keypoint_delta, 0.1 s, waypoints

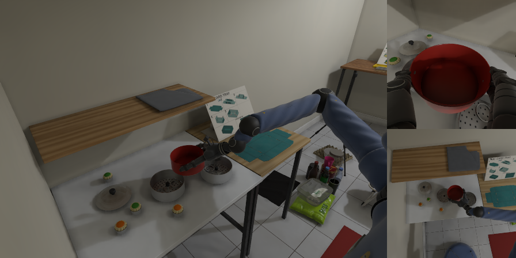R -30 692 934, -76 53 38, 45 0 89, 152, tips 0 -94 175, 15 91 177, -15 88 178. Base. Camera 851, -2 49 87, 100 3 0

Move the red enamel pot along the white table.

R535501433502501515509499499t500524508i500481506m500481505 B499500500
